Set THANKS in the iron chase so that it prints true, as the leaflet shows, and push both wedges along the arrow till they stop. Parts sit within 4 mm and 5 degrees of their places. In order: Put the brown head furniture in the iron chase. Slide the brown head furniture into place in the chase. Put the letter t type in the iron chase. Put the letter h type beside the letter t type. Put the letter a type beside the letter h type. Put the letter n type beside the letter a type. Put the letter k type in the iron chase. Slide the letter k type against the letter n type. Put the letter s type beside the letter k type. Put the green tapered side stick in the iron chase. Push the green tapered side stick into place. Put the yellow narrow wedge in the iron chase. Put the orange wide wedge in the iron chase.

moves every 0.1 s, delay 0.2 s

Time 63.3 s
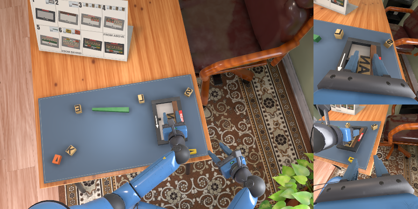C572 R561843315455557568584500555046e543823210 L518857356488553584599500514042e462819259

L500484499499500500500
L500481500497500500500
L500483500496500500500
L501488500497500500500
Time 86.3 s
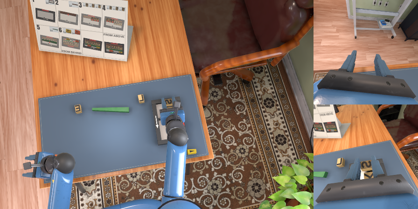C572 R516851371488553584599500514033e515823242 L375843299421562504505500600054e411823219

R500503498
R500502497
R501503498
R501506499
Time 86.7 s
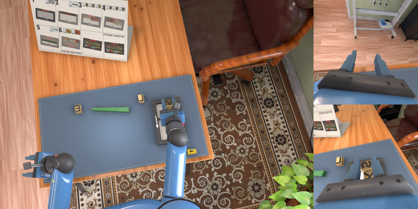C572 R516852370488553584599500514033e515823241 L375843299421562504505500600054e411823219

R500510499
R500512499
R501510500
R501506500
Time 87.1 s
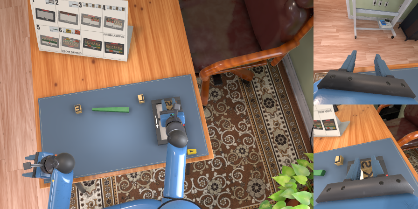C572 R516854370488553584599500514033e515823241 L375843299421562504505500600054e410823219

R502503500
R503502500
hold
hold
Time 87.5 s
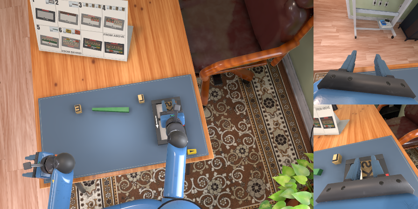C572 R516857370488553584599500514033e515823241 L375843299421562504505500600054e411823219

hold
R500502500501499500510
R500502500501499500509
hold
hold
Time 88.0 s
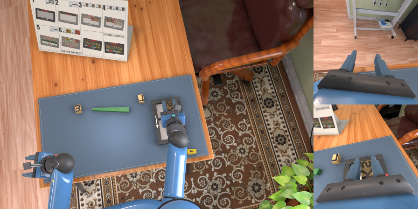C572 R517857370488553584599500514033e515823241 L375843299421562504505500600054e410823219

R500498500
R500494500
R496489500499499500500
R489483500499495499500
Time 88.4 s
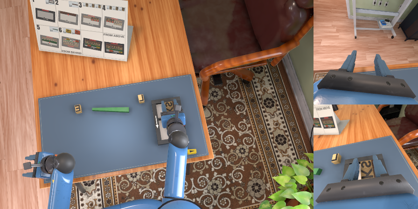C572 R517857370487552584599500515042e515823241 L375843299421562504505500600054e411823219

R476482500499488499489
R459485499499479500500
R448489498499473500500
R444493497498471499500
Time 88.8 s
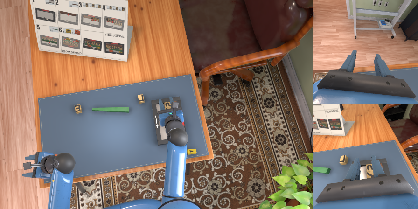C572 R511850370480554582597499524031e515823242 L375843299421562504505500600054e411823219

R444496497498471499500
R445498496498471499500
R445499495498471499500
R445501495498472499500
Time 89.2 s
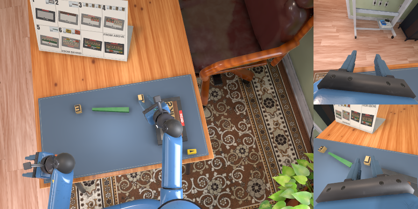C572 R488846369450556566579499561031e515823251 L375843299421562504505500600054e411823219

R446502495499472499500
R447503495499472499500
R448505495499473498500
R451508495499475498500
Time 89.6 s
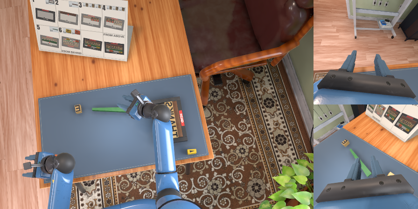C572 R464846367429559539547499588031e513821265 L375843299421562504505500600054e411823219

R459509495499479498500
R470508496500484499500
R482507498500490500500
R491506499500495500500
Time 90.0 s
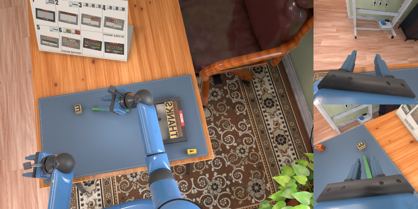C572 R445848365422561512515500599031e507814281 L375843299421562504505500600054e411823219

R496506500
R499506500
R500505500
hold
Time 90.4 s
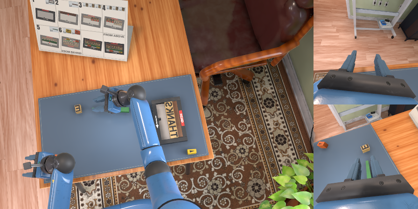C572 R437851364421561502502500600031e504812286 L375843299421562504505500600054e410823219

hold
hold
R500508500
R500515500
R500519500499500499500
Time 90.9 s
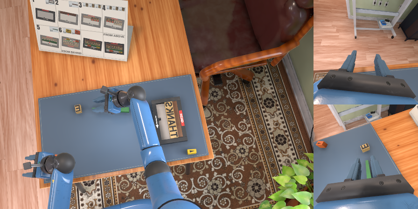C572 R437852364421561502502500600031e504812286 L375843299421562504505500600054e411823219

R500519501
R500513500
R500507500
hold
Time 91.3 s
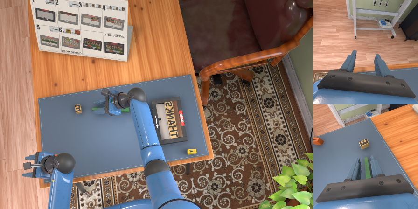C572 R437859364421562501502501600031e504811287 L375843299421562504505500600054e411823219

hold
R500501500500500500478
hold
hold
